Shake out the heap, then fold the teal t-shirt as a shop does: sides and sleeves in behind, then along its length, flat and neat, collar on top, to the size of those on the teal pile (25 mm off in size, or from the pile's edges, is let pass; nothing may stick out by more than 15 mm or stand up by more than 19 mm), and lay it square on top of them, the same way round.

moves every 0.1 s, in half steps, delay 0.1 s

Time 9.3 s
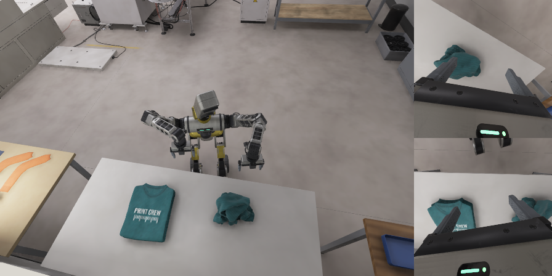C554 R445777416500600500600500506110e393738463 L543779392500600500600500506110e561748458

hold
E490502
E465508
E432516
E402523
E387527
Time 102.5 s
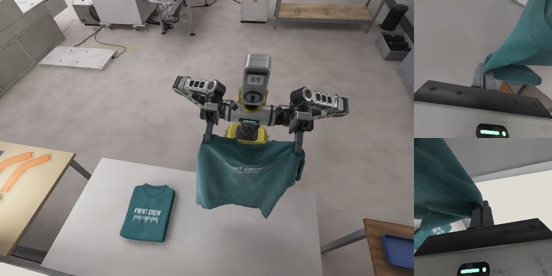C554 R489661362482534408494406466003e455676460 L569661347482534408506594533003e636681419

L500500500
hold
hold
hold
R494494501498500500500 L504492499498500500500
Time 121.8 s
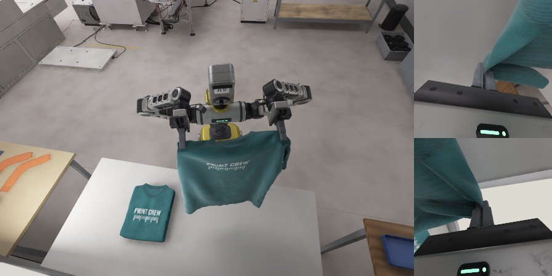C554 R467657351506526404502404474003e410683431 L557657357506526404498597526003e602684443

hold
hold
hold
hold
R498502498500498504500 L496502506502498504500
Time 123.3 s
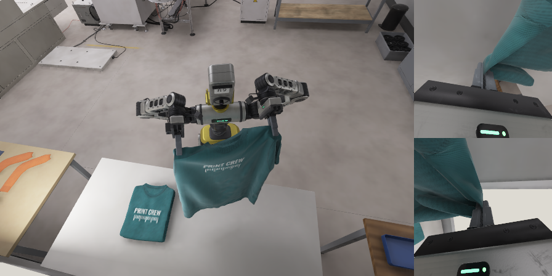C554 R463661346509532406517406470003e409685429 L552661366511541409480590538003e598680445

R493512486503494512500 L481512525511492515500
R493512486505494512500 L479512527513490515500
R493512486505494512500 L479512527513490515500
R495512486503494514500 L477512527513490515500
R495512484503492514500 L477514529513490515500
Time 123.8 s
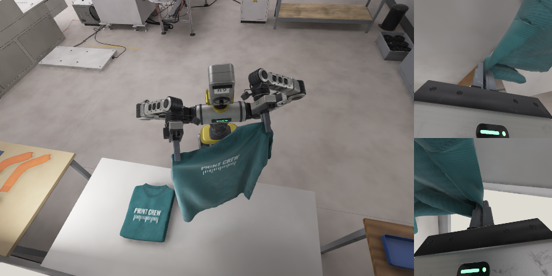C554 R461664342510537408529410467003e409686427 L546664373512552415465582545003e593677445

R495512484505492514500 L475512529513490515500
R495512486505494514500 L475512529515490517500
R497514486503494514500 L473514529515490517500
R497514484503492514500 L473514529513490517500
R497514484505492514500 L471514529513490517500
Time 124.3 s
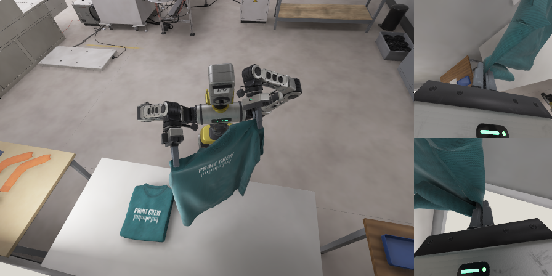C554 R460667338511542410543416466003e410687425 L539668380511564424449569551003e588674445

R497512486505492514500 L469514531515490517500
R499514486505494514500 L469514531515490517500
R499514486505494514500 L469514529515490517500e478490505
R499514488505492516500 L469514527515488517500
R499512488505492516500 L467514529515488517500
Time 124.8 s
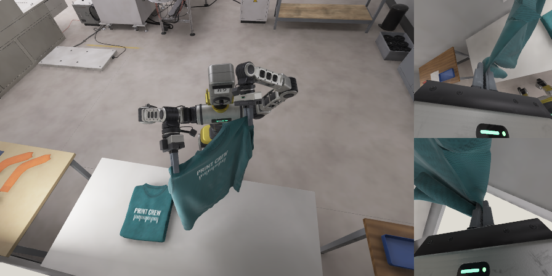C554 R460671333511548413556424466003e412688422 L531672388507575434434553554003e582672445

R501514488505492514500 L465514528515490517500
R503514488505494514500 L465514526515490517500
R503514488503494514500 L465514524515490517500
R502514490503492516500 L465514526515490517500
R502514490505492516500 L463514526515488517500
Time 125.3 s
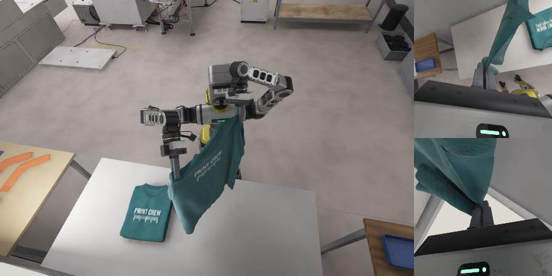C554 R460675330510553416568435467003e415688420 L521675395501584446422534552003e577670444

R502514490505492514500 L463514524515488517500
R502514490505492514500 L463514522515490517500
R504512492505494514500 L463514520515490517500
R504512494503494514500 L463512520515490517500
R504512494503494514500 L463512520513490517500
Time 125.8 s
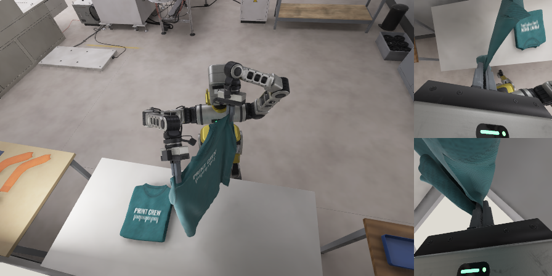C554 R461679328508559420579447469003e419688417 L510680402492591460412513546003e572670442

R504512494505492514500 L463512520513490517500
R506512494505492514500 L465512518513490517500
R506512494503494512500 L465510516513490515500
R506512496503494512500 L465512516513492515500
R504512498503494512500 L465512516511492515500
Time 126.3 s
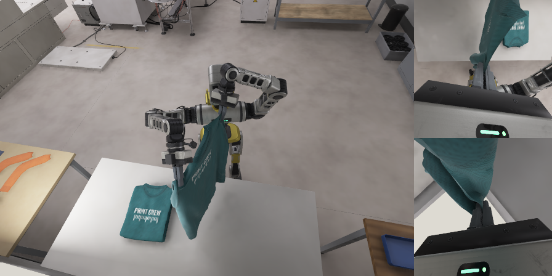C554 R462682326506563423587459473003e422688415 L500683407482594470408494538003e569671440

R506510498503494512500 L467510515511492515500
R506510498503494512500 L467510515511492515500
R504510498503494512500 L469510513511492513500
R504510498504494510500 L469508513511492513500
R506510500504496510500 L470508511511492513500e494498500
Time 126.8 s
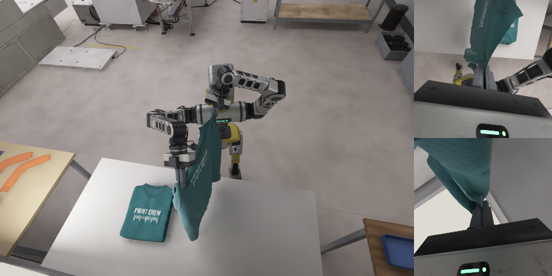C554 R464685326503566425593470477003e424688414 L492686411472593478407479530003e567671438

R506510500504496510500 L472508509510492510500
R506508500504496510500 L476508509510494510500
R504508500504496508500 L476508509510494510500
R504508500504496508500 L478506507508494510500
R504506500502496508500 L480506507506494508500
